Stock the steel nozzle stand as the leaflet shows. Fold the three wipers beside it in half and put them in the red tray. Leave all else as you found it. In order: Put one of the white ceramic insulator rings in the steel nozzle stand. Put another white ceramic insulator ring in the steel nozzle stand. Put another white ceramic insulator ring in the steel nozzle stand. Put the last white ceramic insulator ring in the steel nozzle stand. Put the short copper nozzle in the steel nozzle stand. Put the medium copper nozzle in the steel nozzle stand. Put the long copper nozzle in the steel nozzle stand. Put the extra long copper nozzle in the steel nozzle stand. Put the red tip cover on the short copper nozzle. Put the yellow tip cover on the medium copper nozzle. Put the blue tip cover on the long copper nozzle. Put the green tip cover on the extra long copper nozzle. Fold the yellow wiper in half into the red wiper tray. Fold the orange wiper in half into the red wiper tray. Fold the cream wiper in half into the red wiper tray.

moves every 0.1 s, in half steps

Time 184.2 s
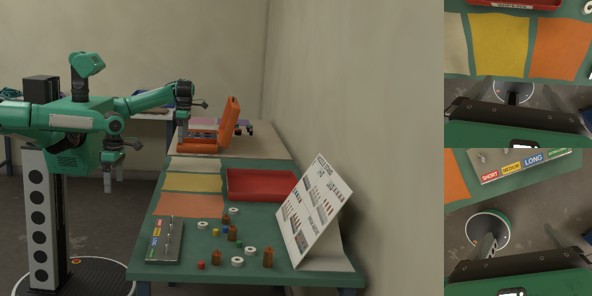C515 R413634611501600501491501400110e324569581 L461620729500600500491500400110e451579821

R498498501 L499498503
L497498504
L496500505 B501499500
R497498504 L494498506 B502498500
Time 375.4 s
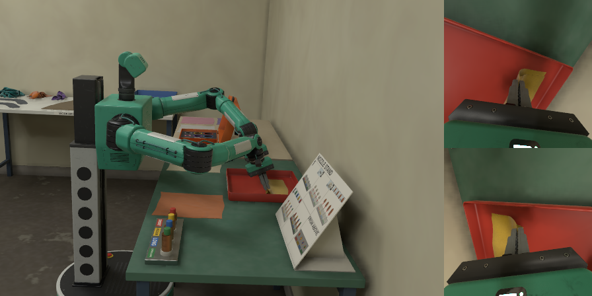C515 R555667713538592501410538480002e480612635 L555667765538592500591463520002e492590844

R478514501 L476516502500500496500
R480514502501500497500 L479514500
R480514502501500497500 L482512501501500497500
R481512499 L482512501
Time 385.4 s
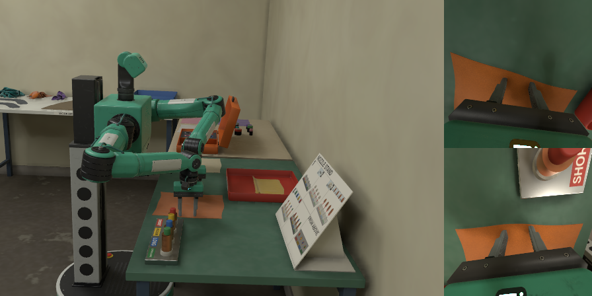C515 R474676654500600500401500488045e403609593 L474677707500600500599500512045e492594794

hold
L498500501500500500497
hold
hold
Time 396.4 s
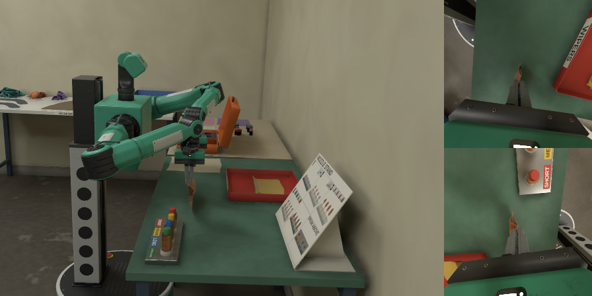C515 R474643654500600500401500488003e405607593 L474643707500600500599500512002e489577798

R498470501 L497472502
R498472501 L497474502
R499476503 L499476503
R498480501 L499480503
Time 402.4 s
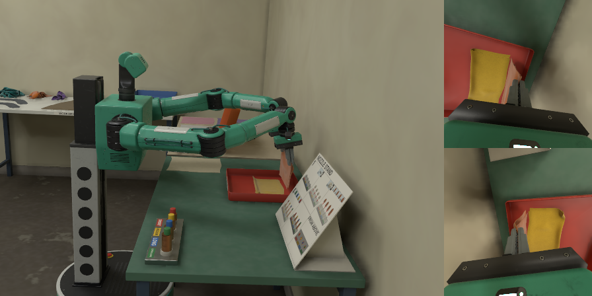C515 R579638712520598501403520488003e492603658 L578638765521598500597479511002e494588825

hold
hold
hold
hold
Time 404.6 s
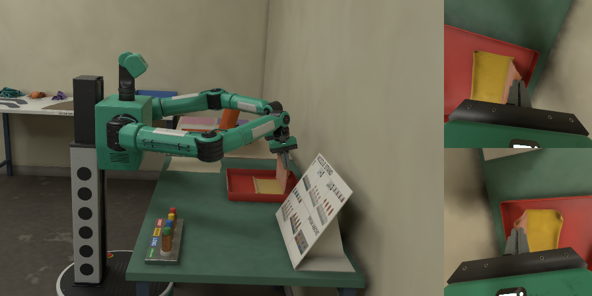C515 R574643712523597500403523488003e490606653 L574643765523597501597477512002e494589830

R479514500501500497500 L478514501
R478514501500500496500 L476516502501500497500
R475514500 L476514502501500497500
R472516499499500498500 L473514501500500496500
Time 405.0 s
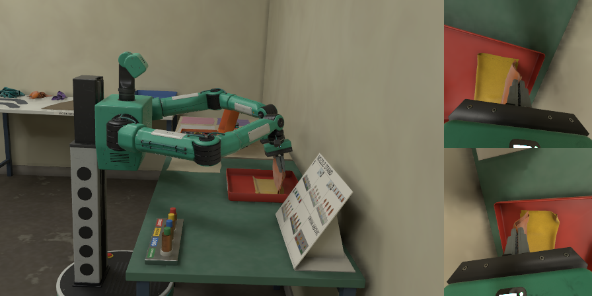C515 R569647712526597501404526488003e488608648 L569647765526597501596474511002e493590835

R470514500500500496500 L471514502500500496500
R470514500500500496500 L470516503500500496500
R470516500500500496500 L470516500
R470520500e490504483 L471518502501500497500
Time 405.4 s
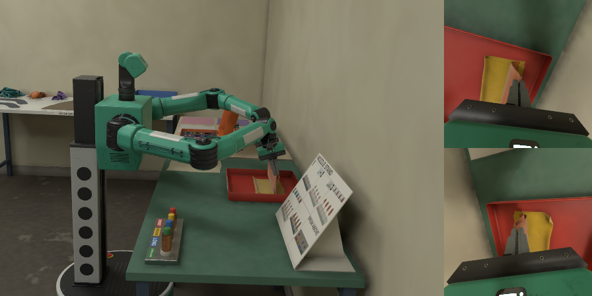C515 R563650712529596501405529488003e485610643 L563651765529596500595471512002e492590840

R469520499501500497500e490506483 L470518500500500496500e498502513
R470518500500500496500 L469518501500500496500e498502513
R470520500500500496500 L470518503500500496500e498502513
R470520500500500496500 L471522502500500496500
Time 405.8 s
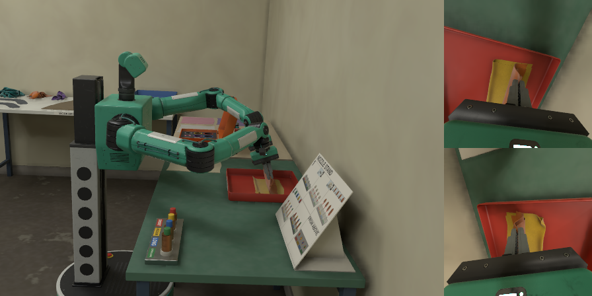C515 R557655712532595501406532488003e482612638 L557655765532595500594468512002e491590844

R469520499 L471520502500500496500
R470520500498500497500 L471520502501500497500
R470520500500502496500 L471520502500500496500
R472520499500500496500 L470520500502500495500
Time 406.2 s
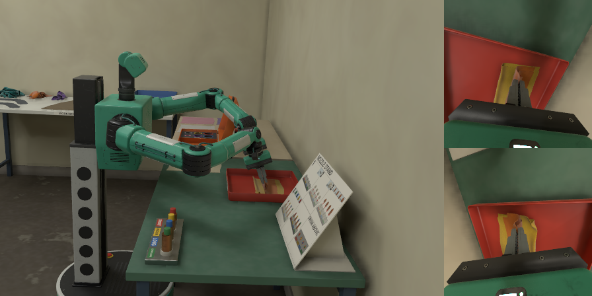C515 R551660712535594501407535489003e479614634 L551660765535594500593465511002e491591847

R472520499500500496500 L471520502
R472518499 L474520503501498497500
R475518500500500496500 L476520502500498496500
R477518499 L476518502500500496500
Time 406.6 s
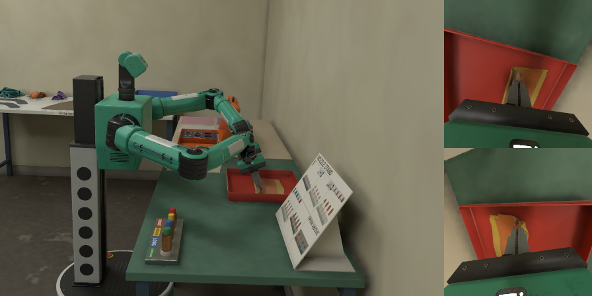C515 R546664712538593501408538488003e477617631 L546665765538593501592463512002e491592848

R477518499499500498500 L478516501500500496500
R477518499498500497500 L478516501
R478518501500500496500 L479516503501500497500
R480516502 L480516502501500497500
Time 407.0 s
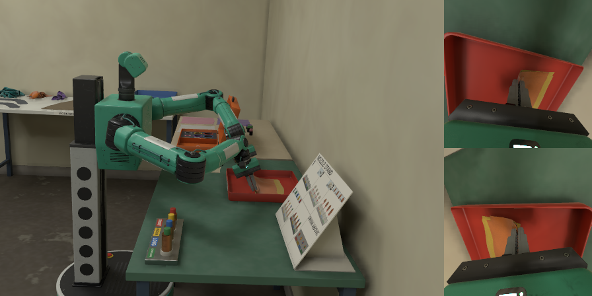C515 R542669712540592501409540488003e475619629 L541669765540592500591461512002e490593850

R482514501499500498500 L482516501501500497500
R484512500499500498500 L485514502501500497500
R484512500501502497500 L485512502501500497500
R486510499 L485510502501500497500
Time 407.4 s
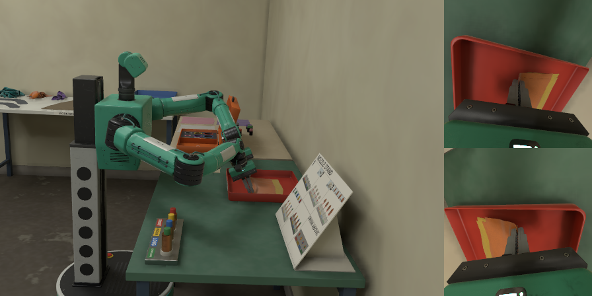C515 R539671712541591501410541489003e473621627 L539672765541591501590459511002e490595850

R488508500499500498500 L488508502501500497500
R491504500 L492504502
hold
hold
hold
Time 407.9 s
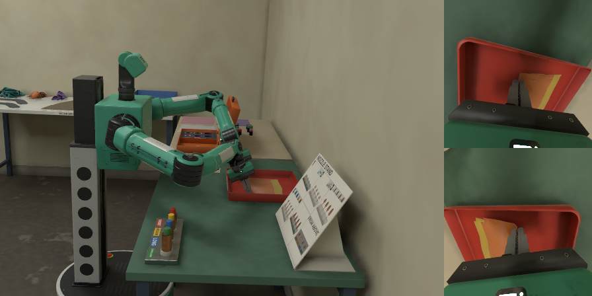C515 R537673712542591501410542489003e472622627 L537673765542591501590458511002e490596850

R498498501499500498521 L498498501500500500522
L499496503
R498496501
hold
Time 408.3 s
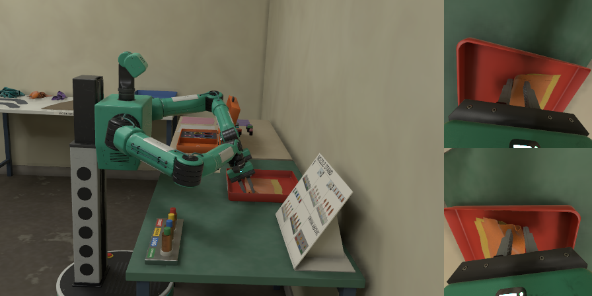C515 R537673712543591501410542488024e472622627 L537673765542591501590458511024e490595850

hold
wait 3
R494492501 L491492500
R487486501 L487486501
R484480500 L484480500
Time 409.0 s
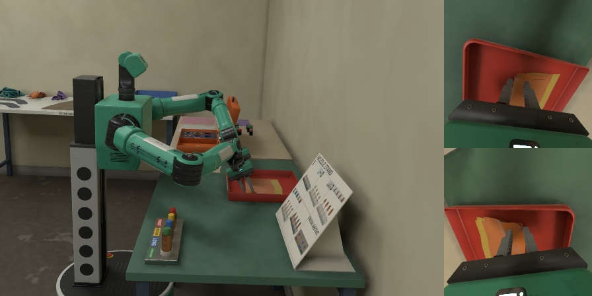C515 R536671712543590501410542488024e472621626 L535671765542591501590458511024e490595851

R482476501500500500503 L482478501500500500503
R482474501500500504500 L482474501499500503500
R482470501499500507504 L480470502498500505505
R482468501500500509500 L480468502500500509500e496478500
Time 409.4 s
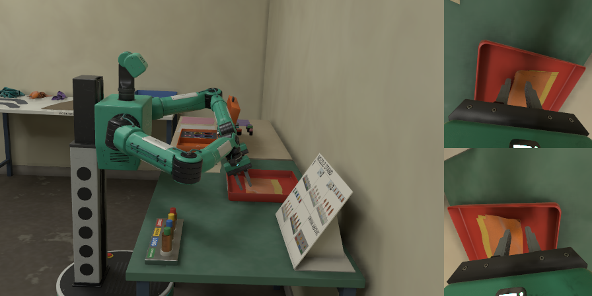C515 R532665712539592501409539488031e472619626 L532665765539592500591461512030e489592852

R479468500500500512504 L479468500501500511504
R479468500500500512500 L481468499500500512500
R482468501500500512503 L482468501500500512504
R483470503499500510500 L483472503500500512500
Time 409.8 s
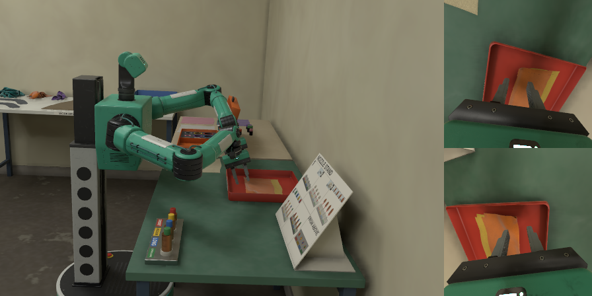C515 R528659711531595501406531488038e472616626 L528659765531595500594469511038e488587853

R485472502499500510500 L483474503499500510500
R487478501499500507500 L487478501499500507500
R489482501501500506500 L488480500501500506500
R494488501
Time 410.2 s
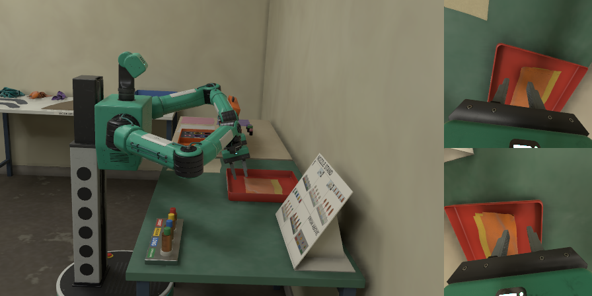C515 R526654711526597501404526488038e473613626 L526655765526597501596474512038e488586853

R498494501498500501503
R498498501
R497498502500500500500 L498498501
hold
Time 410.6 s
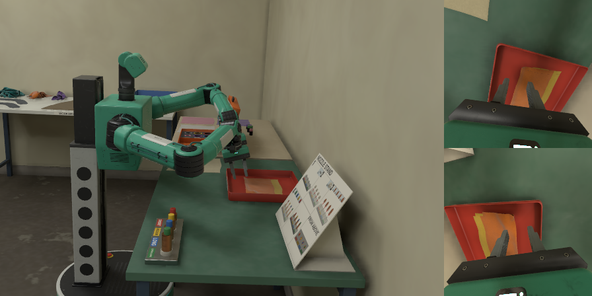C515 R526654712526597500404526488041e473613626 L526655765526597501596474511038e488585853

R498498501
hold
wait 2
R491498512 L489498513498500501500
R482500526499500503500 L481498527499500503503
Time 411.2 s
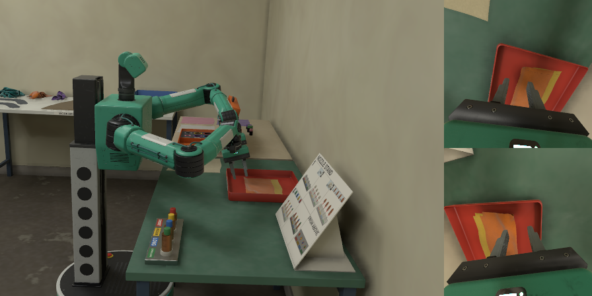C515 R526654712526597501404526488041e474613627 L525655765526597500596474512038e487585854

R476498534 L477498536499500503500
R475498537499500503500 L475500537500500504500
R473498538500500504500 L473500538500500504500
R471500542500500504500e522496527 L470498540500500504500
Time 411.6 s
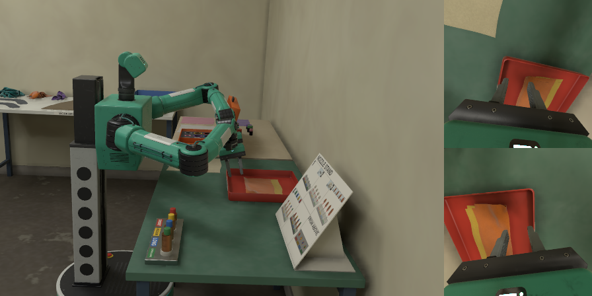C515 R521654720523597500403523488041e478613632 L520655773523597500597477512041e484586862

R468500545500500504500 L468498545500500504500e476496543
R467498548500500504500 L467498548500500504500
R465498552500500504500 L465498552500500504500
R463502553499500507503 L463502553501500506503
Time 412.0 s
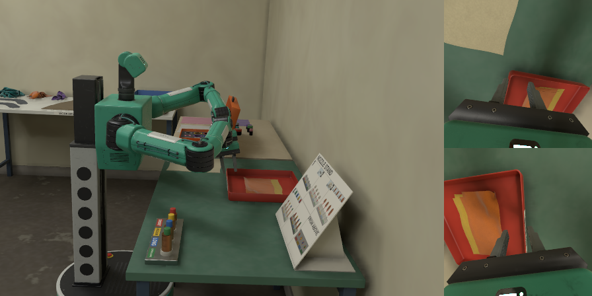C515 R515654729520598500403520488041e483612639 L514655782520598500597480512041e478586872

R461500556499500507500 L462500555501500506500
R459500557501500506500 L459498557499500507500
R457500558500500504500 L458498560499500507500
R458498560498500505500 L458498560501500506500
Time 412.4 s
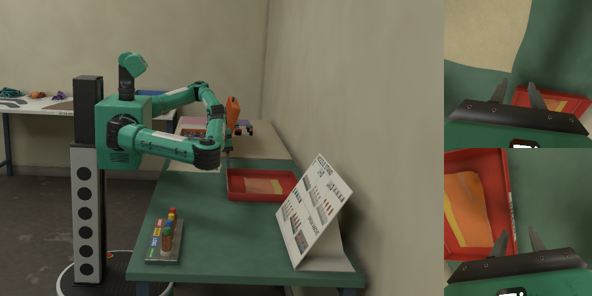C515 R505655743515599500402515488044e489612650 L505655796515599500598485511044e469587884

R458498560499500507500 L458500560501500506500
R458500560499500507500 L456500561499500507500e447506548
R458500560501500506500 L456500561499500507500
R457500563501500506503 L456498561501500506503
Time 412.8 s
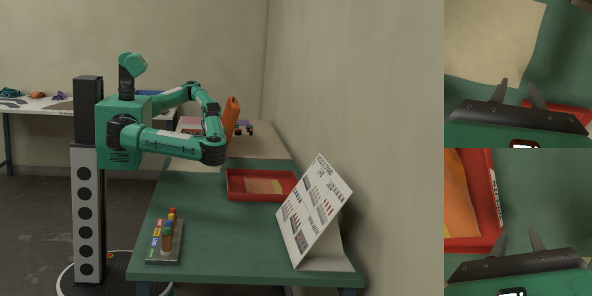C515 R496655757510599500401510488044e494613664 L496655810510599499599490511044e457589896

R458500560501500506500 L457498558501500506500
R458500560501500506500e514492566 L457498558501500506500
R459500557501500506500e511488565 L457500558501500506500
R461498554498500505500 L460500555499500507500
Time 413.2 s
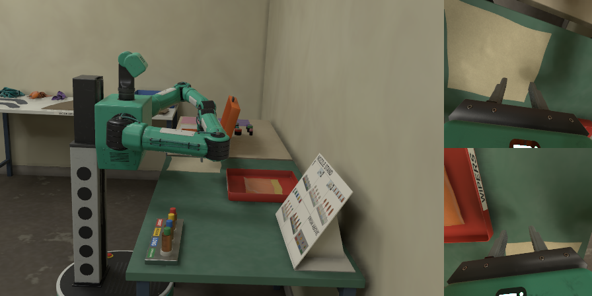C515 R487655770505600500401505488047e497612678 L487655823506600500599494511047e442593906

R461498554500500504500 L461498554501500506500
R463500553501500506500 L462498551501500506500
R466504549 L463502548501500506500
R468508545500500504503 L468508545500500504503
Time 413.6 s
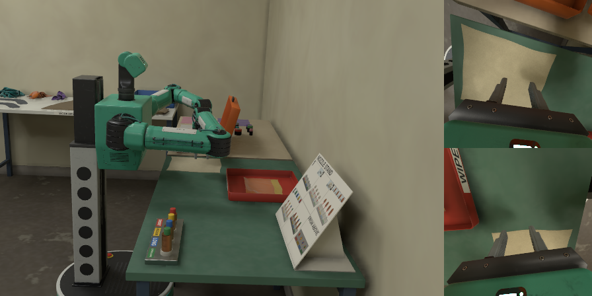C515 R479656782501600500401501488047e499612691 L479656835501600500599499511047e428598913

R470516540 L472516541
R474522535 L474520535
R478526531 L477524529
R481526524 L481526524
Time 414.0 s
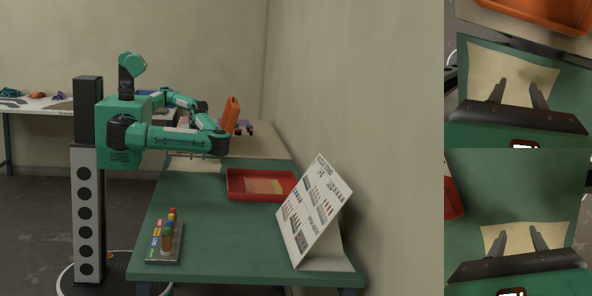C515 R474660791500600500401500488050e498615700 L473660843500600499599500511050e416603916

R486526519 L486526519
R488524516 L488522516
R491514508 L491514509
R496504500
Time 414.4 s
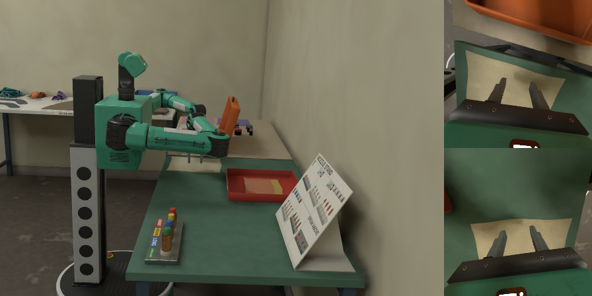C515 R471665794500600500401500488050e498618704 L471665847500600500599500511050e410605917

hold
hold
hold
hold
R498498497 L498496497
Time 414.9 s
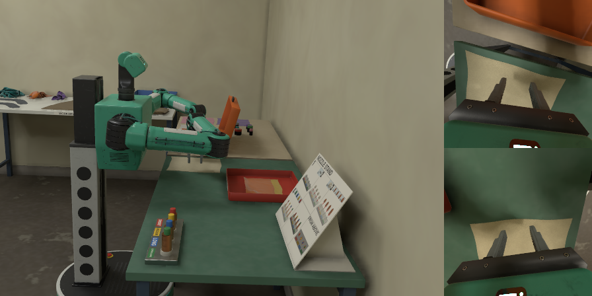C515 R471665794500600500401500488050e498618704 L471665847500600500599500511050e410605917

R499498494 L499496494
hold
hold
hold
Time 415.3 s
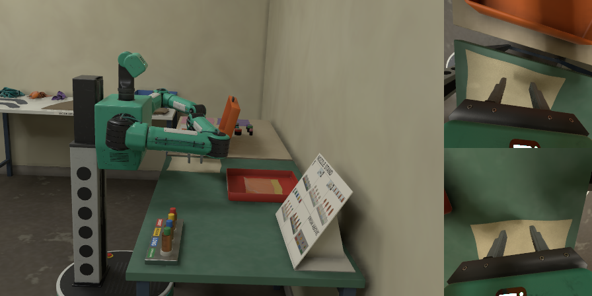C515 R471665794500600500401500488050e498618703 L471665846500600500599500511050e411605917

R496506500 L497506502
R492514502 L495514503
R490520503 L495522503
R490522503 L496526505
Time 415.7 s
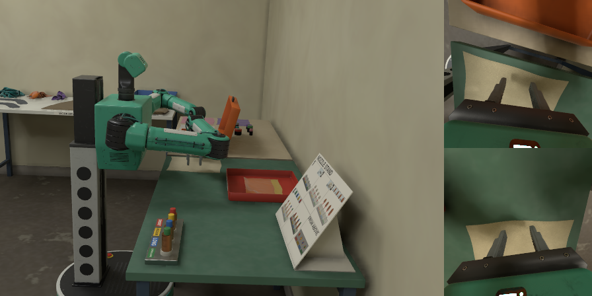C515 R470669794500600500401500488050e497619704 L470669847500600500599500511050e410606917

R491526500 L497528504
R495526498 L497526499
R497522499 L499522498
R499518498 L499518498
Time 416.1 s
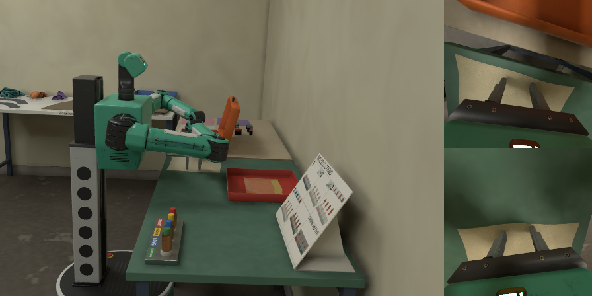C515 R469674795500600500401500488050e497622705 L470675848500600500599500511050e410607917

R499514498 L497514499
R499510498 L497508499
R497506499 L498504497
L498502497
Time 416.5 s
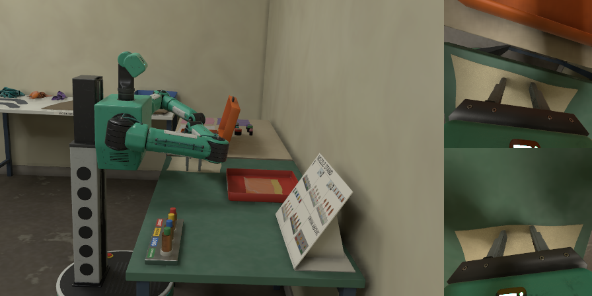C515 R469676795500600500401500488050e497623705 L470677847500600500599500511050e410607917

R497504499
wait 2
L499502498
R497504499500500500495 L499502498500498500495
hold
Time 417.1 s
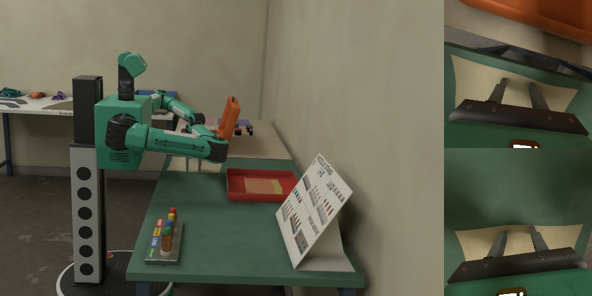C515 R469676795500600500401500488045e497623705 L470677847500600500599500512046e411607917

L500502500500500500497
R499504498
hold
R499504498500500500494 L497502499500500500497
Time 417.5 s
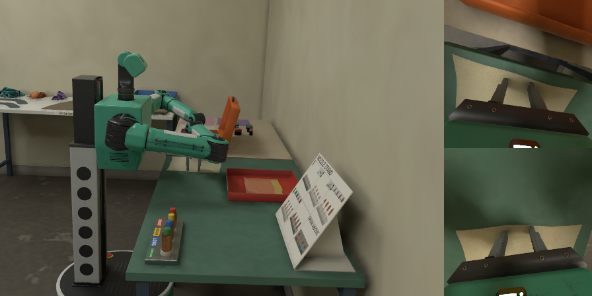C515 R469676795500600500401500488046e497623705 L470677848500600500599500512043e411607917

hold
R499504498502500499494 L497502499500500500494
hold
hold
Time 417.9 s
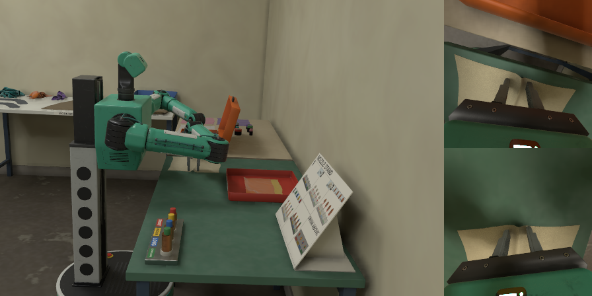C515 R469676795500600500401500488035e497623705 L470677848500600500599500512035e410607917

R499504498500500500495 L499502498500500500495
hold
hold
hold
R499504498500502500494 L499502498500500500494
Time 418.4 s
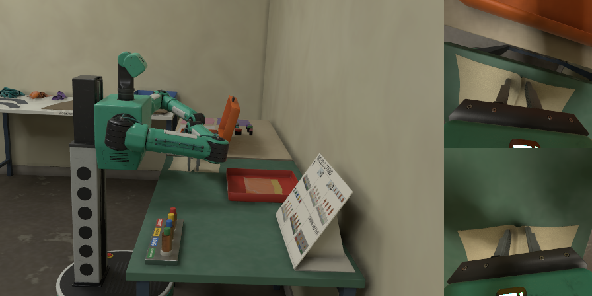C515 R469676795500600500401500488031e497623705 L470677848500600500599500512031e410607917

hold
R499504498500500500500
hold
R499504498500500500494 L497502499500500500495
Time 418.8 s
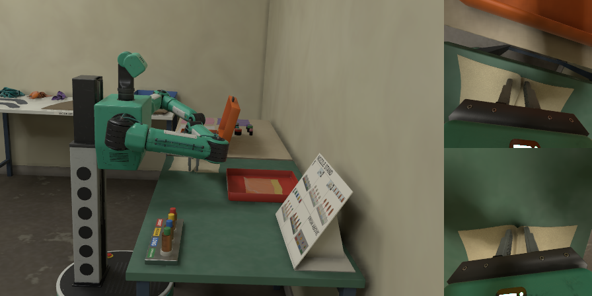C515 R469676795500600500401500488020e497623705 L470677848500600500599500512021e411607917

hold
hold
hold
R499504498500500500495 L499502498500500500494
hold
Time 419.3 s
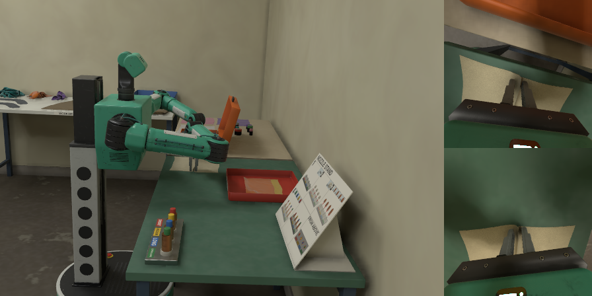C515 R469676795500600500401500488016e497623705 L470677848500600500599500512015e410607917

R499504498500500500497
hold
R499504498500500500493 L497502499500500500492
R499504498500500500493 L497502499500500500492
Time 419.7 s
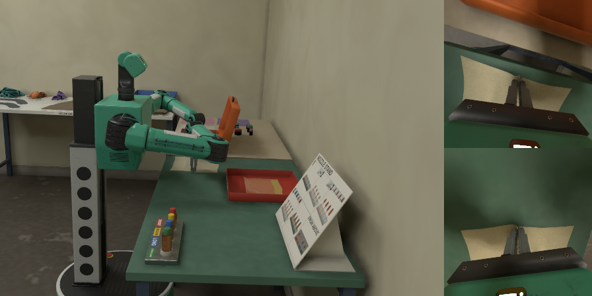C515 R470676795500600500401500488005e497623705 L470677848500600500599500512006e410607917

hold
R496504497500500500495
hold
hold
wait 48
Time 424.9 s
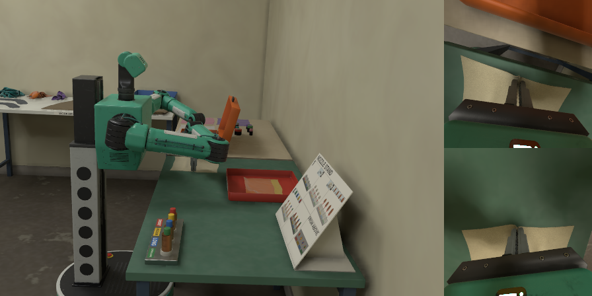C515 R470676795500600500401500488002e497623705 L470677848501600500599500512006e410607917

R496496497 L497494499
R496488497 L497486499
R497480499 L497478499500502500495
R499474498 L496474497
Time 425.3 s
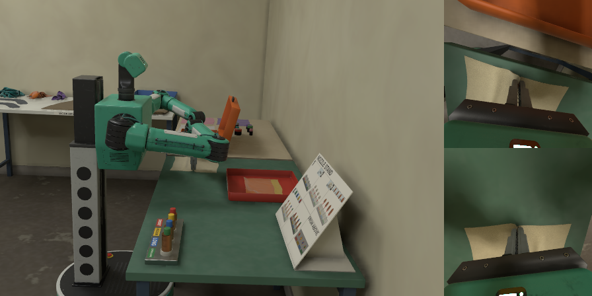C515 R469673795500600500401500488002e497622705 L470674848500600499599500511002e410607917

R499470498 L499470498
R499468498 L499468498
R499466498 L499466498
R496464497 L499464498
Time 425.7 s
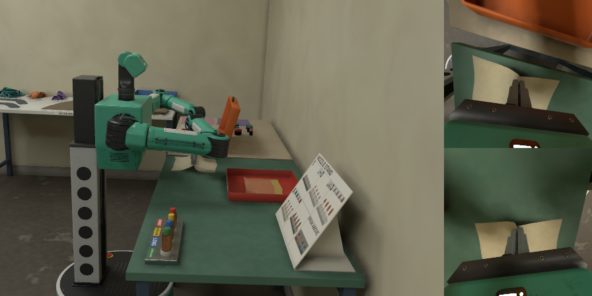C515 R469667795500600500401500488002e497619705 L470667848500600499599500511002e409607917

R497462499 L499462498
R499460498 L499460498
R499460498 L496460497
R499458498 L497460499
